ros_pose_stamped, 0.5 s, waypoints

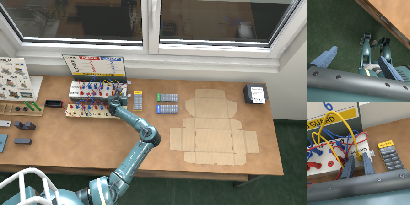R 625 -428 850, 69 -28 -66, -37 -93 0, 23. L 226 271 1116, 0 0 -100, 0 -100 0, 110. Base. Camera -121 -360 2196, 42 -16 -89, -34 -94 1
right_pose: {position: {x: 0.6253, y: -0.4277, z: 0.8496}, orientation: {x: 0.896, y: -0.174, z: 0.402, w: 0.078}}
right_gripper: {position: 0.0225}
left_pose: {position: {x: 0.2255, y: 0.2708, z: 1.1164}, orientation: {x: -1.000, y: 0.000, z: 0.000, w: 0.000}}
left_gripper: {position: 0.1100}
base: {forward: 0.0000, left: 0.0000, turn_left: 0.000}

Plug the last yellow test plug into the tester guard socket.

right_pose: {position: {x: 0.5812, y: -0.4100, z: 0.8927}, orientation: {x: 0.898, y: -0.174, z: 0.396, w: 0.077}}
right_gripper: {position: 0.0226}
left_pose: {position: {x: 0.2256, y: 0.2708, z: 1.1162}, orientation: {x: -1.000, y: 0.000, z: 0.000, w: 0.000}}
base: {forward: 0.0000, left: -0.0001, turn_left: 0.000}
